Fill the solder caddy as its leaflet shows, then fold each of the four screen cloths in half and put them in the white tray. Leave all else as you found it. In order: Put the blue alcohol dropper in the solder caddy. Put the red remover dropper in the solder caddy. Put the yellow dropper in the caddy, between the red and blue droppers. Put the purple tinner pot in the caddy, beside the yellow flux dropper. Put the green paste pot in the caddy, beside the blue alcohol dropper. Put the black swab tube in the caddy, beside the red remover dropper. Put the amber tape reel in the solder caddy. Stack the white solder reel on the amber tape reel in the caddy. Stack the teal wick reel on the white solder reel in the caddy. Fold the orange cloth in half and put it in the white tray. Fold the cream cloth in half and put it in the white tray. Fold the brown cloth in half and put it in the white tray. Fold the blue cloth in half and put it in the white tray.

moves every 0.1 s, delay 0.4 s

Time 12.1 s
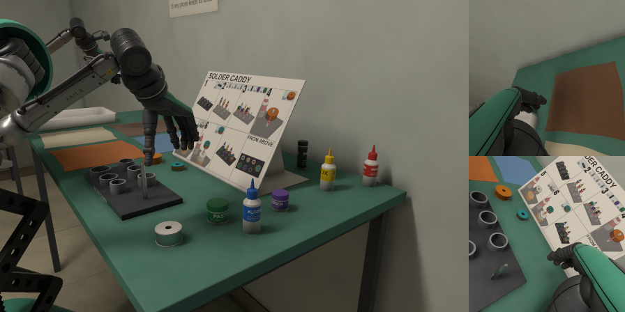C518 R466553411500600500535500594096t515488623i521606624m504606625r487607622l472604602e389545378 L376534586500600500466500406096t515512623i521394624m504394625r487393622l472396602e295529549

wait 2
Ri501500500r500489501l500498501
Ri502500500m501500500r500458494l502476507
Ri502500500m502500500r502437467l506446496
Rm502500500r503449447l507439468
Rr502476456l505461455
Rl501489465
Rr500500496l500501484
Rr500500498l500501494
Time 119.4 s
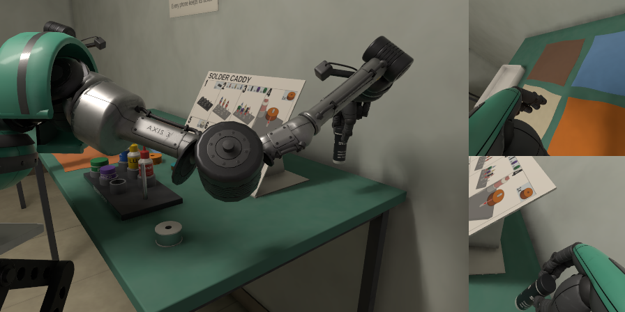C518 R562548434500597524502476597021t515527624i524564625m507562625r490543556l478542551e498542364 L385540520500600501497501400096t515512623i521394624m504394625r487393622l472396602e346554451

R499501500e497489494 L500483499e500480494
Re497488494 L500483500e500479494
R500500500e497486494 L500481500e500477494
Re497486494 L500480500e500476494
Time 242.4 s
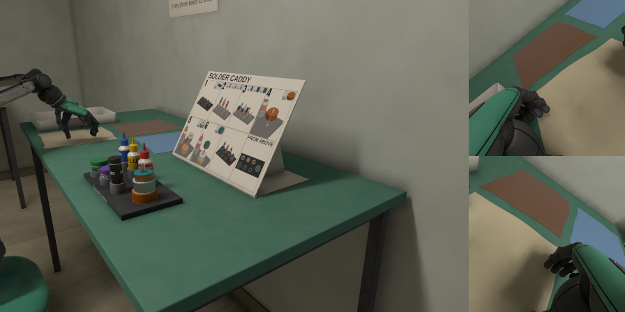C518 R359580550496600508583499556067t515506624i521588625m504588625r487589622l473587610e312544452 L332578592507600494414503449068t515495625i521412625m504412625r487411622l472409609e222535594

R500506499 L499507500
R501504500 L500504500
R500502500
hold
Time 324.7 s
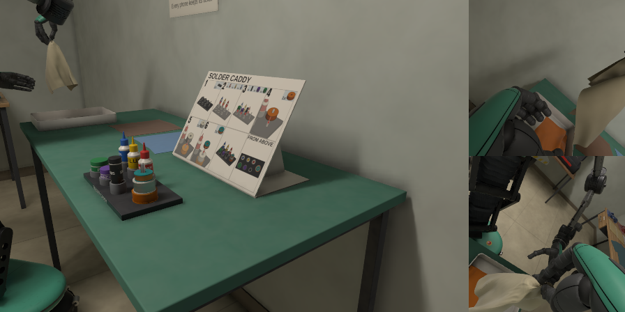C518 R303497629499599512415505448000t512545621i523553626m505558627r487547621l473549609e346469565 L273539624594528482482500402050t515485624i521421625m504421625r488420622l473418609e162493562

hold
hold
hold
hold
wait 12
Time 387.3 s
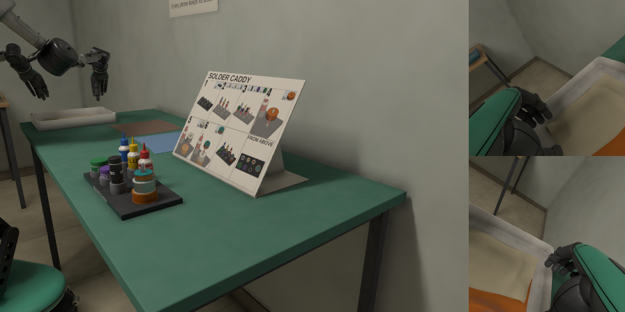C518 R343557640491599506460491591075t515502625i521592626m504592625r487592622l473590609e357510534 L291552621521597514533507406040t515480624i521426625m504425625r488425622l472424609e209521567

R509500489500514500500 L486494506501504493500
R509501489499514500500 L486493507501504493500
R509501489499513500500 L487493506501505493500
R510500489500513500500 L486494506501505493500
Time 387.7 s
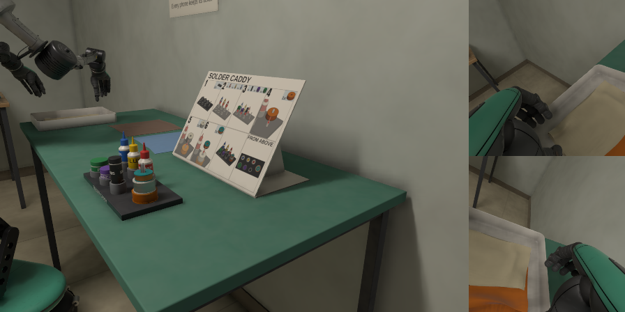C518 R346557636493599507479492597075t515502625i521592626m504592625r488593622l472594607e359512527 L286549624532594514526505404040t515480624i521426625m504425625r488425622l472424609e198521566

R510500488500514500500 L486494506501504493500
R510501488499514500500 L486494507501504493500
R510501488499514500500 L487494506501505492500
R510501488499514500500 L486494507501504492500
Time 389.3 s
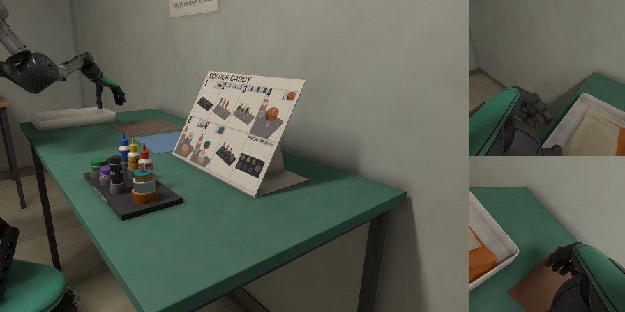C518 R367564613500600508559494580075t515502625i521592626m504592625r488593622l472594607e353521504 L263538635571571504500505400040t515480624i521426625m504425625r488425622l472424609e159504560

R510526491499511499500 L488495506501504493500
R507524494499509500500 L490496505501503494500
R505520496499506500500 L491496505501502496500
R503514498500504500500 L494497503500501498500
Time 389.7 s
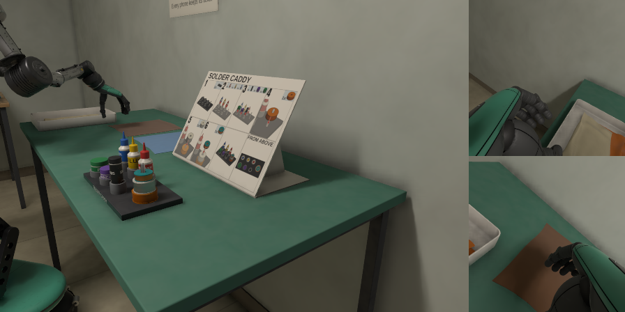C518 R373574607501600506574495567075t515502625i521592626m504592625r488593622l472594607e348524502 L258535638578563500494507400040t515480624i521426625m504425625r488425622l472424609e153496561

R502508499 L497499502500501499500
R501503500500501500500 L499500501500501499500
R500501500
hold
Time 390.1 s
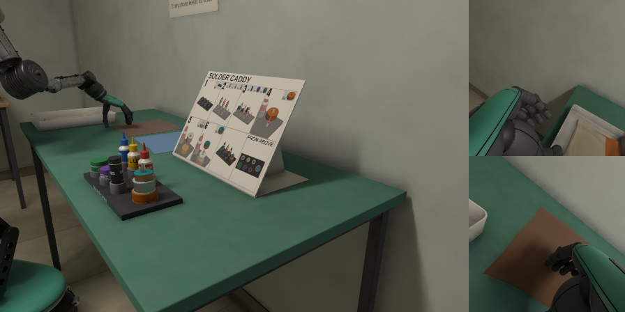C518 R375583605502600505581496559075t515502625i521592626m504592625r488593622l472594607e345526503 L254533640582558498492508401040t515480624i521426625m504425625r488425622l472424609e151491562

L500499499
hold
hold
R500501500 L500500500
R501502500
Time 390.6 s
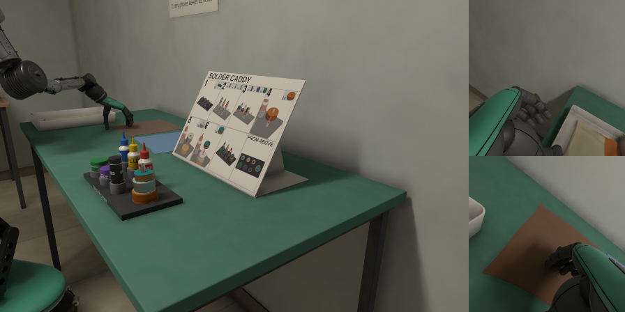C518 R375584605502600505581496558075t515502625i521592626m504592625r488593622l472594607e344526504 L254533640582557497491509401040t515480624i521426625m504425625r488425622l472424609e150489563

R501502501
R501502501
hold
R500503500
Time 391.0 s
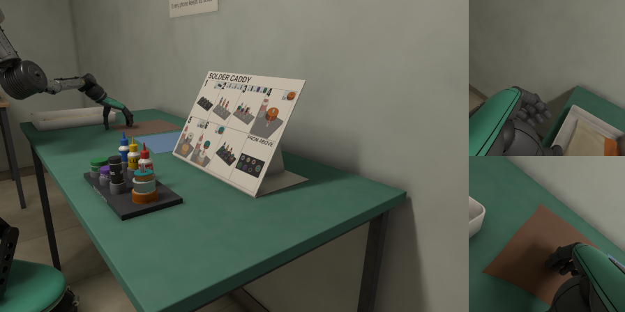C518 R375584605502600505581496558075t515502625i521592626m504592625r488593622l472594607e344526504 L254533640582557497491509401040t515480624i521426625m504425625r488425622l472424609e150489563

hold
Rt501502500
R500503500500500499500
hold
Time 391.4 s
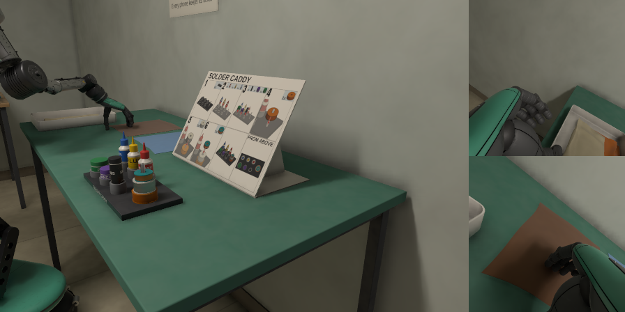C518 R376584605501600505581496558077t514500624i521592626m504592625r488593622l472594607e344526504 L254533640582557497491509401040t515480624i521426625m504425625r488425622l472424609e150489563

hold
R500502499500500500500t502504501
Re504499500
R500501500499500501500
Rt502504500
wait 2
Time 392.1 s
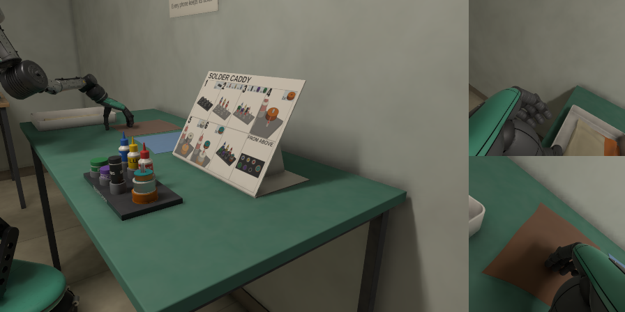C518 R376584605501600504581497558077t515500624i521592626m504592625r488593622l472594607e344526504 L254533640582557497491509401040t515480624i521426625m504425625r488425622l472424609e150489563

Rt500503500m500499500r500496500l500496501
Rt500507501i500497500m500498500r500494500l500494502
Rt500516500i500492500m500495499r500494500
Rt501528498i500486500m500492499
Rt502536494i500483499m500490499r500497500l500498500
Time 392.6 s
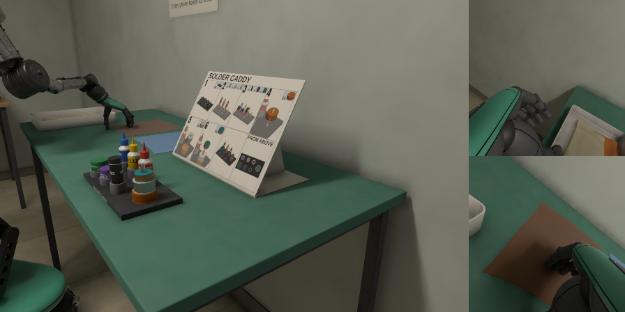C518 R376584605500600503581498558075t516502624i521592626m504592625r488593622l472594607e346525505 L254533640582557497491509401040t515480624i521426625m504425625r488425622l472424609e150489563

Rt499492500i500504500m500500501r500501500l501500500
R501500500l500501500
Rm500505501l500501500
Rt499485500l500501500
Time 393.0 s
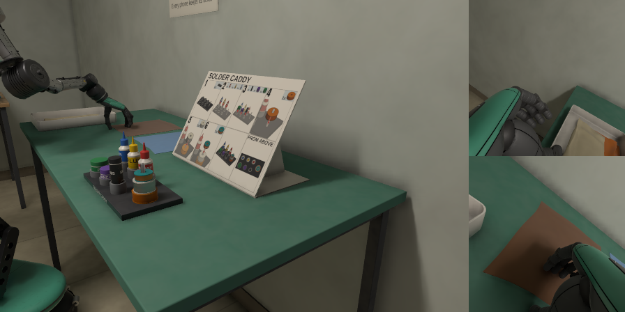C518 R375584605500600503581498558048t516520624i521581626m504586625r488586622l472588609e346525505 L254533640582557497491509401040t515480624i521426625m504425625r488425622l472424609e150489563

Rt500491500
Rt500492500
Rt500494499
Rt500498500i500501500r500498500l500498500
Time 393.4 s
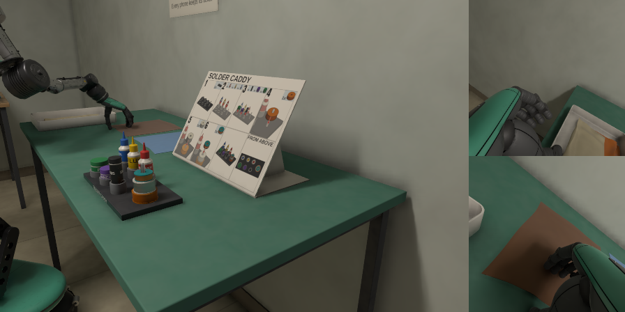C518 R376584605500600504581498558064t515509625i521587626m504587626r488587622l473589609e346525505 L254533640582557497491509401040t515480624i521426625m504425625r488425622l472424609e150489563

Rt500510500i500496500m500497500
Rt501524499i500489500m500494499r500496500l500496500
Rt502536495i500483499m500491499
Rt502535493i500483498m500489498r500494500l500494500
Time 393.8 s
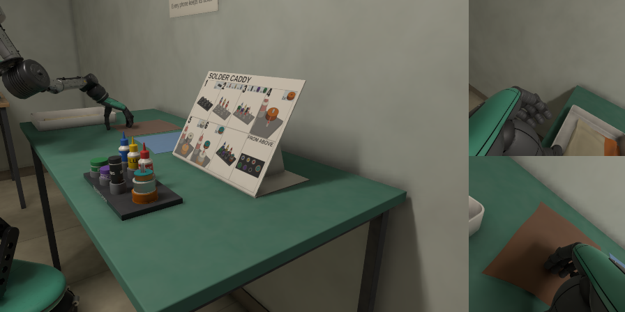C518 R376584605500600503581498558069t515503624i521588626m504587626r488587622l473589609e346525505 L254533640582557497491509401040t515480624i521426625m504425625r488425622l472424609e150489563

Rt499486501i500508500m500503501r500502500l500502500
Rm500507501r500503500l500503500
Rl500503500
Rt500485500l500501500
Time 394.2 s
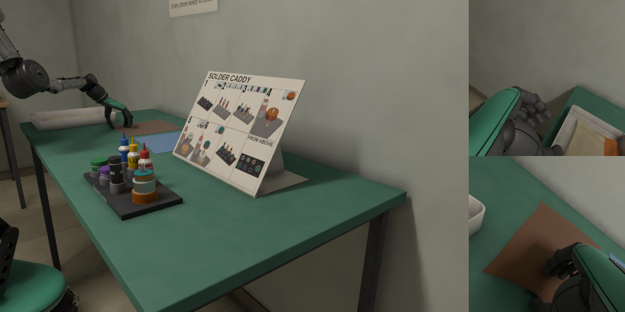C518 R376585605500600503581498558025t516535621i521571625m504578624r488583622l473584609e346525505 L254533640582557497491509401040t515480624i521426625m504425625r488425622l472424609e150489563

Rt500490500
Rt500492499
hold
Rt500501500r500498500l500498500
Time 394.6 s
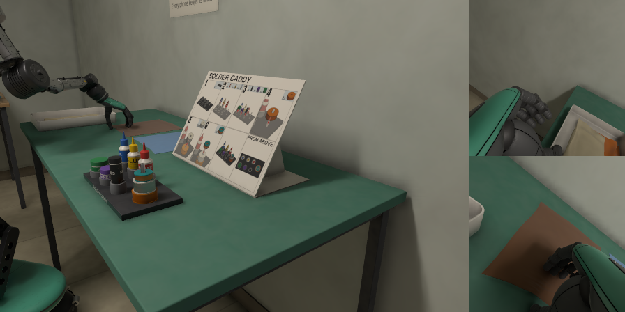C518 R376584605500600504581498558058t515512625i521585626m504585625r488585622l473587609e346525505 L254533640582557497491509401040t515480624i521426625m504425625r488425622l472424609e150489563

Rt500510500i500496500m500498500r500494500l500495500
Rt501522498i500491499m500495499r500495500l500495500
Rt502532495i500485499m500492499
Rt500497500i500501500m500499500r500502500l500502500
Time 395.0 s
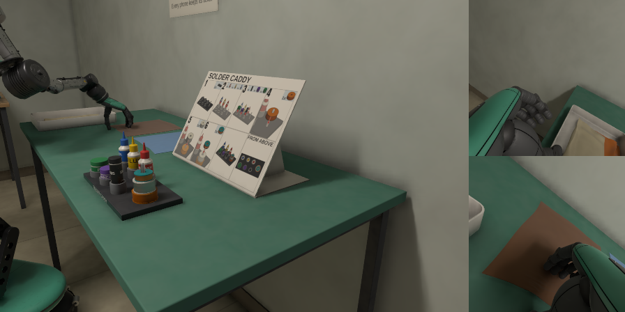C518 R376584605500600503581498558064t515506624i521585626m504585625r488585622l473587609e346525505 L254533640582557497491509401040t515480624i521426625m504425625r488425622l472424609e150489563

hold
Rm500504501
Rt499490501
Rt499493501m500501500
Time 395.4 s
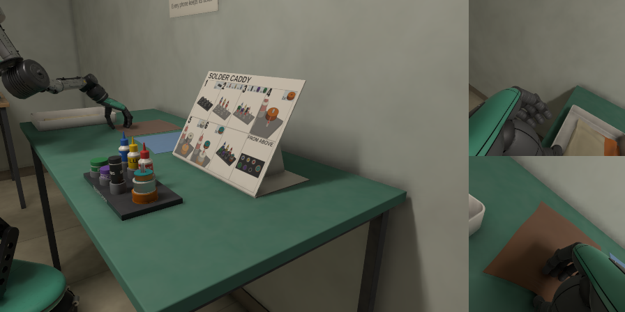C518 R376585605500600503581498558032t516530622i521574625m504579625r488581622l473582609e346525505 L254533640582557497491509401040t515480624i521426625m504425625r488425622l472424609e150489563

hold
Rt499495500
Rt500495500
hold
hold
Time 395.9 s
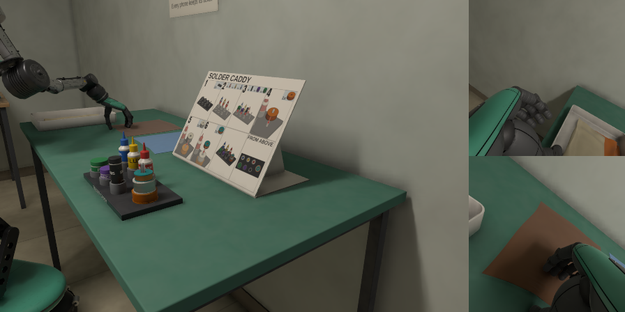C518 R376584605500600504581498558055t515513625i521582625m504583625r488583622l472585609e346525505 L254533640582557497491509401040t515480624i521426625m504425625r488425622l472424609e150489563

R500501500t500499500i500499500r500498500l500498500
R501501501t500508500i500496500m500498500r500495500l500495500
R502501502t501519497i500490499m500495499
R503501502t501524496i500489499m500494499r500496500l500497500
R504501502t502531492i500485497m500490498r500497500l500497500
R503499502t502522494i500486498m500489499r500492500l500492500
R502499502i500489498m500490499r500491500l500491500
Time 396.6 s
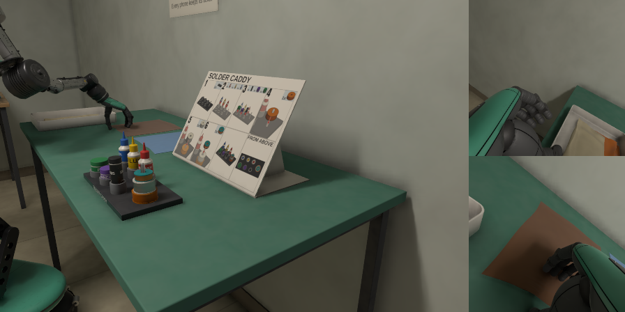C518 R376584605500600503581498558049t515515624i521577625m504581625r488579622l473580609e346525505 L254533640582557497491509401040t515480624i521426625m504425625r488425622l472424609e150489563

R502499502t500504500i500493499m500492500r500490500l500491500
R502500502t497477508i500510503m500501502r500499500l500499500
R502500502t497478507i500508503m500502502r500500499l500499500
R503500502t498484504m500502501r500501500l500501500
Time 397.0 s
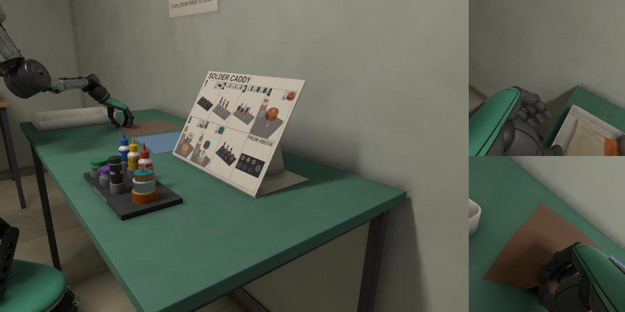C518 R377585606500600503581498558003t518546617i521560623m504568623r488571622l472573609e346525506 L254533640582557497491509401040t515480624i521426625m504425625r488425622l472424609e150489563

Rt500495501
hold
R501500500t500498501
hold
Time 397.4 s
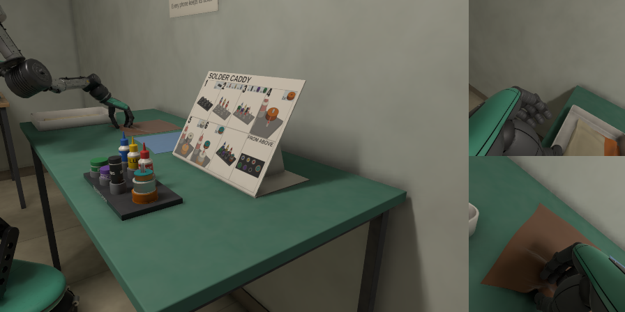C518 R378584607500600504581498558025t515528624i521568625m504568625r488568621l472570610e346525507 L254533640582557497491509401040t515480624i521426625m504425625r488425622l472424609e150489563

hold
R500500500502500497500t499499500
R500498500504500495500t499496500i500502500m500502500r500502500l500502500
R500498500504500495500t499490499i500508500m500508500r500508500l500508500
R501498501503500496500t500488500i500511500m500511501r500511500l500511500
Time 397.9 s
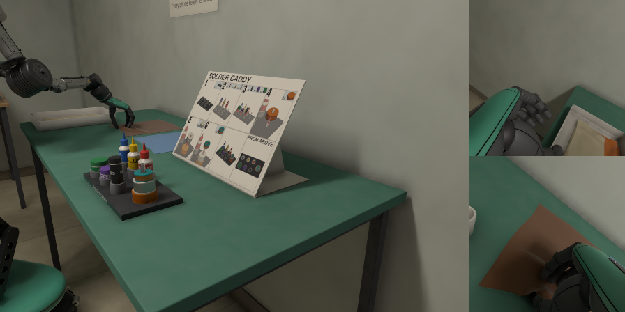C518 R379584607500600504581498558027t516526625i521568626m504568625r488568622l472570610e347525507 L254533640582557497491509401040t515480624i521426625m504425625r488425622l472424609e150489563

R502498502t500491500i500509500m500509500r500509500
R503499502t500497500
R503499502
R503499502
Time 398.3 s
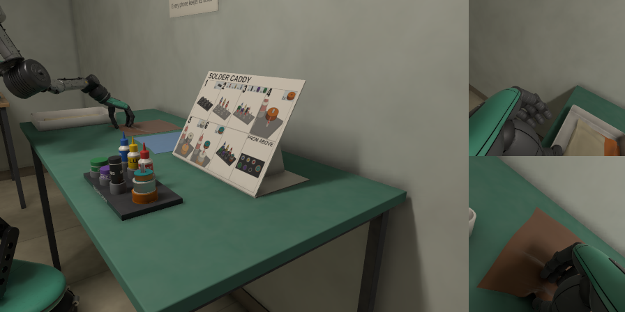C518 R379584607505600507581491558033t515522625i521570626m504570625r488571622l472573610e346525505 L254533640582557497491509401040t515480624i521426625m504425625r488425622l472424609e150489563

R502500502499500501500
R502501502498500503500
R502501501497500504500
R502501501497500504500
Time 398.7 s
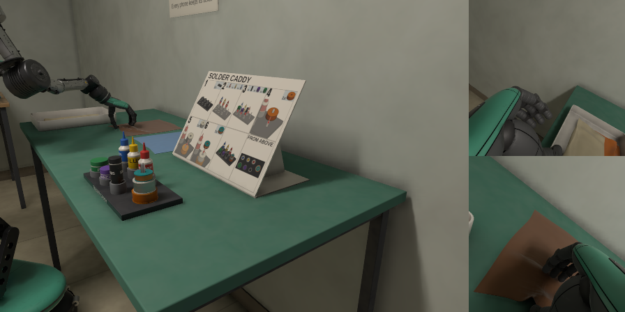C518 R380583608507599509581489558050t515514624i521579626m504579625r487579622l472581610e346525506 L254533640582557497491509401040t515480624i521426625m504425625r488425622l472424609e150489563

R501502500497500503500
R500502500498500502500t500502500i500498500m500497500r500498500l500499500
R501501501t501507500i500497500m500499500r500494500l500495500
R502501501t501514498i500493499m500497499
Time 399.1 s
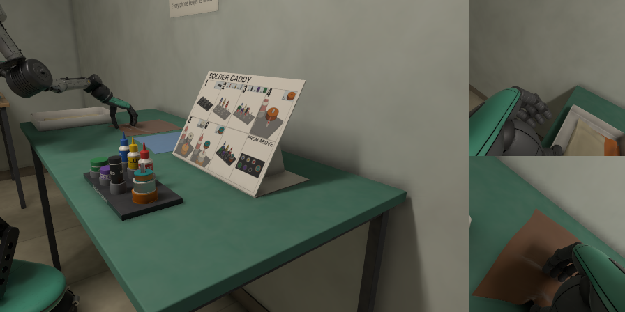C518 R381584609503600506581494558050t515514624i521579626m504579625r487579622l472581610e347525509 L254533640582557497491509401040t515480624i521426625m504425625r488425622l472424609e150489563

R503501502t502526495i500488498m500495499l500495500
R503501502t503534489i500483496m500490498r500497500l500496500
R502500502i500485496m500490498r500495500l500495500
R502499502t501514495i500490498m500491499r500493500l500494500
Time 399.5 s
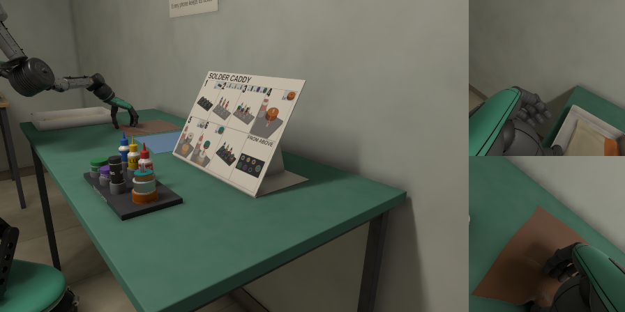C518 R381584609500600503581498558048t515515624i521578626m504578625r488577622l472580610e347524510 L254533640582557497491509401040t515480624i521426625m504425625r488425622l472424609e150489563

R502499502t500500501i500495499r500493500l500493500
R502500501t499497503i499496500m500498501r500494500
R502500501t499496503m500498501r500495500l501495500
R502500502t499494504i500498501m500499501
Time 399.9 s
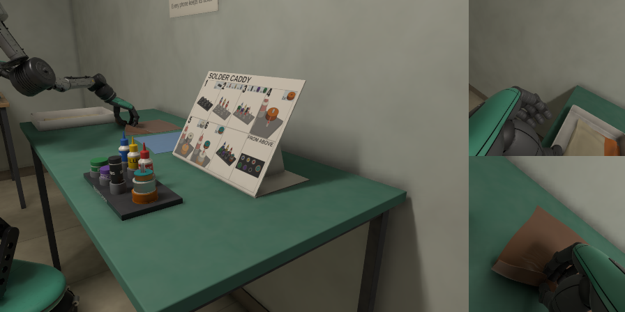C518 R382585610500600503581498558003t517547616i521562623m504569623r488572622l472573610e347524510 L254533640582557497491509401040t515480624i521426625m504425625r488425622l472424609e150489563

R502500501t499494503i500500501r500497499l500497500
Rt499494502r500497500l500497500
Rt500495502r500497500l500497500
Rt500496502i500501501
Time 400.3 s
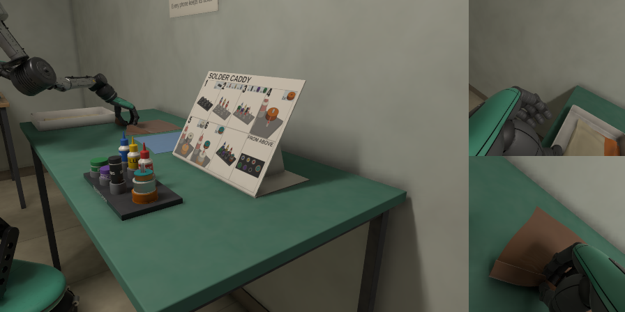C518 R383584610500600503581498558003t517544619i520561623m504564624r488564622l472566610e348524511 L254533640582557497491509401040t515480624i521426625m504425625r488425622l472424609e150489563

Rt500497502i500502501m500500501
Rl500499500
Ri501500500m500499500r500498500l500498500
hold
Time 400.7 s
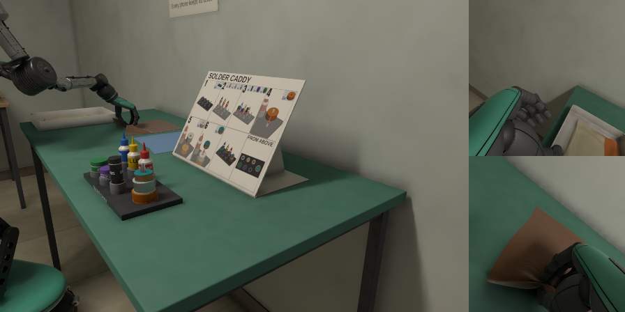C518 R384585611500600503581498558010t515537622i520560624m504564624r488560622l473562610e348524512 L254533640582557497491509401040t515480624i521426625m504425625r488425622l472424609e150489563

Rm500499500
Ri500499500
hold
Rl500499500
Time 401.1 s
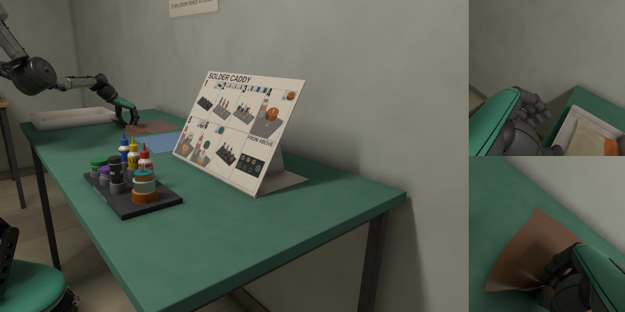C518 R384584611500600503581498558013t515535624i521562625m504563625r488558622l473560610e348524512 L254533640582557497491509401040t515480624i521426625m504425625r488425622l472424609e150489563

Rm500499500r500499500
R500500501r500500499l500501500
R501501501i500499500m500498500r500503500l500503500
R502501501t500503499m500499500r500500499l500500499
R502501501t501509497i500496499m500498499r500499500l500499500
R502501501t501515495i499494498m500497499l500498500
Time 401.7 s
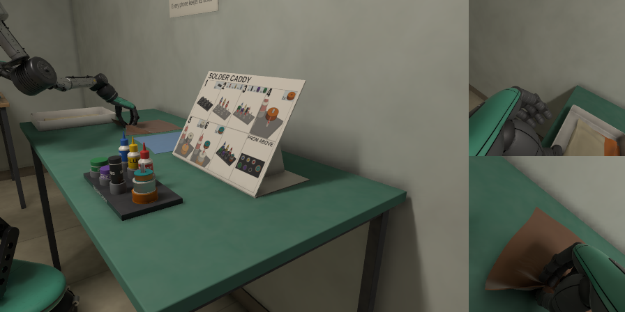C518 R384584611500600503581498558012t515535624i521561625m504563625r488557622l472559610e348524512 L254533640582557497491509401040t515480624i521426625m504425625r488425622l472424609e150489563

R501501501
Rt501506498
Rt501508497i500495498r500499500
Rt502518492i500490496m500496498
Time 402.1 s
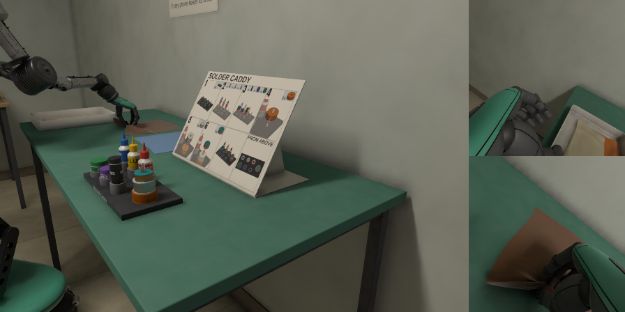C518 R384585611500600503581498558002t516542622i521558624m504560624r488557621l472559609e348524512 L254533640582557497491509401040t515480624i521426625m504425625r488425622l472424609e150489563

Rt504526487i500486494m501493497
Ri499485494
hold
Rt503526486r500498500l500499500
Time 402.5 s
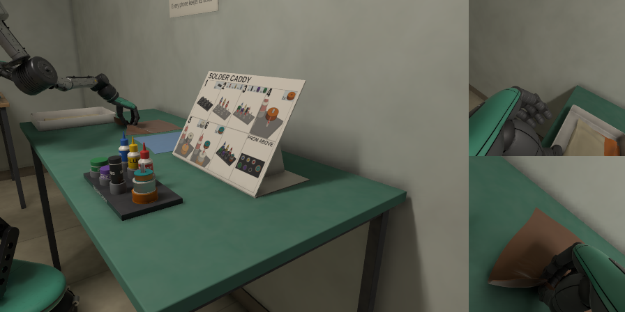C518 R384585611500600503581498558001t516543622i521557624m504559624r487557622l472558609e348524513 L254533640582557497491509401040t515480624i521426625m504425625r488425622l472424609e150489563

Ri499484493m500492497
Rl500499500
hold
hold
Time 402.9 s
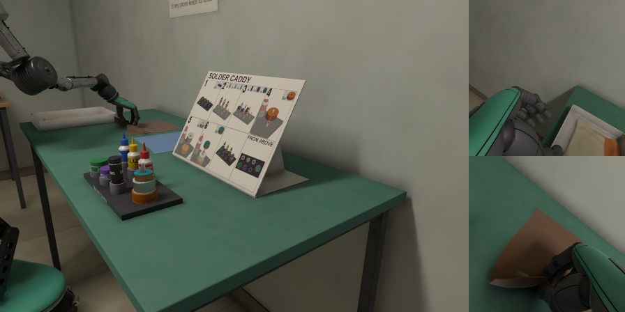C518 R384585611500600503581498558000t516544622i520558624m505559624r487557622l472558609e348524513 L254533640582557497491509401040t515480624i521426625m504425625r488425622l472424609e150489563

hold
hold
R500498500
R500495500
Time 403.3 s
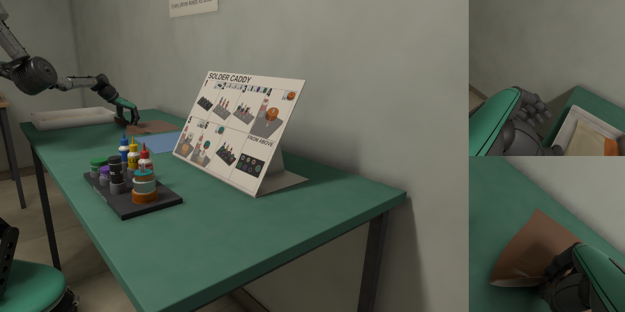C518 R384585611500600503581498558000t515544622i519558624m504559624r487556622l472557609e348524513 L254533640582557497491509401040t515480624i521426625m504425625r488425622l472424609e150489563

R500491500i501483493
R500486499
R499481499
R498477499r500499500l500499500
R498474498
R498473498
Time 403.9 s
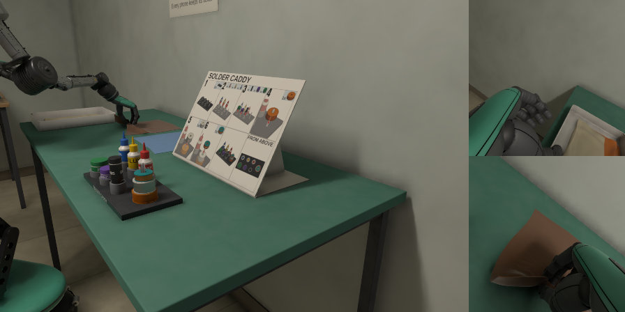C518 R384582611500600503581498558000t516544622i521558624m504559624r487556622l472557609e349523512 L254533640582557497491509401040t515480624i521426625m504425625r488425622l472424609e150489563

R496473497501498500500
R495473496502496499500e508496490
R493474495502495498500e509496488
R492474495503495498500
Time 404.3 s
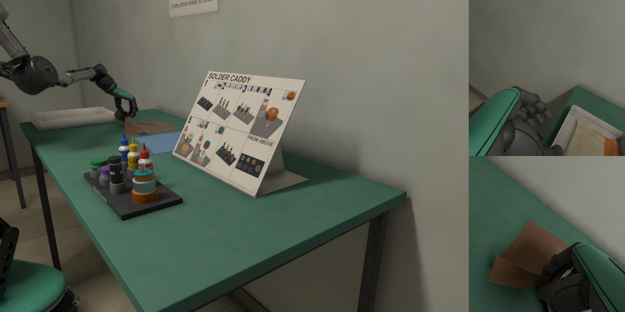C518 R384572611501600504581497558000t516544622i522558625m504560625r487556622l472556609e350523510 L254533640582557497491509401040t515480624i521426625m504425625r488425622l472424609e150489563

R491475495503494498500
R491474495504493498500
R491475494504493498500
R490475494504492499500
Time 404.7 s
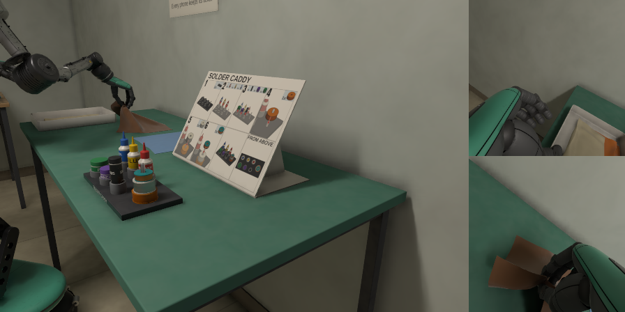C518 R382562610502600506578494562000t516544622i522558625m504560625r487555622l472556609e353522507 L254533640582557497491509401040t515480624i521426625m504425625r488425622l472424609e150489563

R490476494503492499500
R490476494503492499500
R489476495503492499500
R489476495503491499500
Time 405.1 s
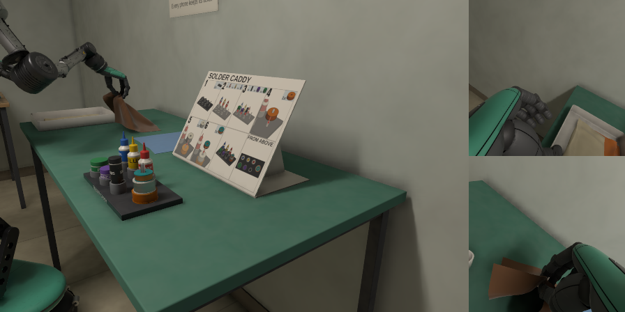C518 R378551608505599512572488569000t516544622i522558625m504560625r487555622l472556609e355520501 L254533640582557497491509401040t515480624i521426625m504425625r488425622l472424609e150489563

R487477495504491499500
R487477496504491499500
R487479496503491500500e509491492
R488480497503491500500
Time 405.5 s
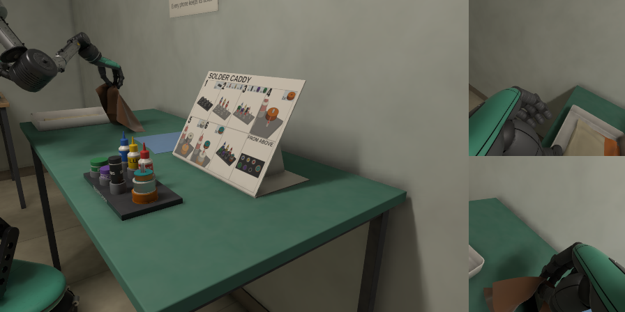C518 R373539606505598518561483577000t517544622i522558625m504560625r487555622l472556609e358517495 L254533640582557497491509401040t515480624i521426625m504425625r488425622l472424609e150489563

R488481497503490500500
R487482497503490500500
R487482497503491500500
R487483497503491500500
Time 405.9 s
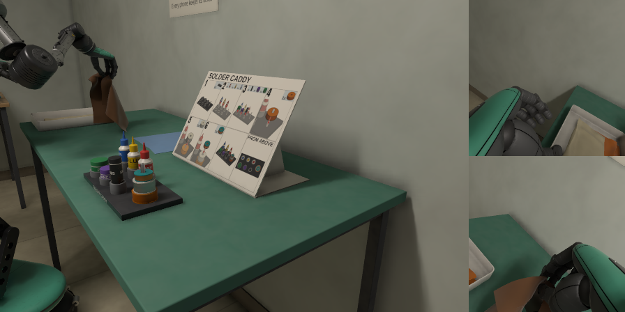C518 R368531604503597524552478583000t517544622i522558625m504560625r487555622l472556609e361515492 L254533640582557497491509401040t515480624i521426625m504425625r488425622l472424609e150489563

R488485497503491500500
R489486498503491500500
R491489498502493500500
R493491498502494500500
